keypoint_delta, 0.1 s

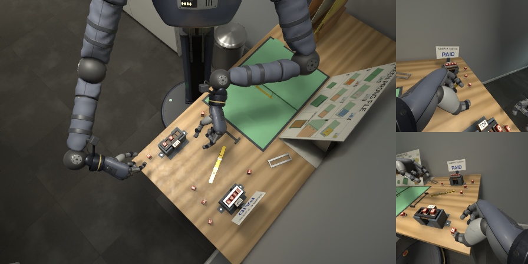R -233 911 233, 52 69 51, 70 0 -72, 22, tips 15 21 124, 15 73 125, 6 44 74, -10 41 66, -21 39 60. L 6 826 282, -61 66 -44, -59 -1 81, 22, tips 15 -21 124, 15 -73 126, 6 -43 72, -10 -40 66, -22 -40 58. Base. Camera 981, -1 93 36, 100 1 0

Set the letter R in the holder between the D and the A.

R505514505503500496497500503t500500500i500500500m500500500r500500500l500500500 L549490474489496517488496505t500500500i500500500m500500501r500500500l501500501 B500500500
